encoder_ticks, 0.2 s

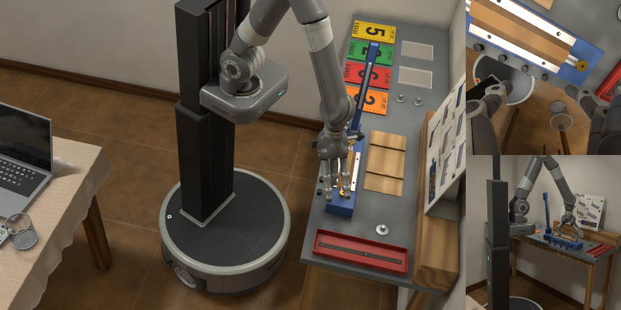R joints -4 17 -12 133 2 34 19, 451 -40 115, 4 2 -100, 72 -69 1, 89, tips 0 -64 176, 30 122 160, 0 48 178, -30 124 157. Torso joints 783. Base. Camera 921 -1196 1495, -40 54 -74, 79 61 2
1999,2240,1911,3557,2065,2435,2264,89,0,-64,176,30,122,160,0,48,178,-30,124,157,783,0,0,2048

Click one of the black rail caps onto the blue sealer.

1977,2264,1880,3558,2086,2416,2368,69,0,-54,176,30,125,157,0,36,178,-30,124,157,783,0,0,2048
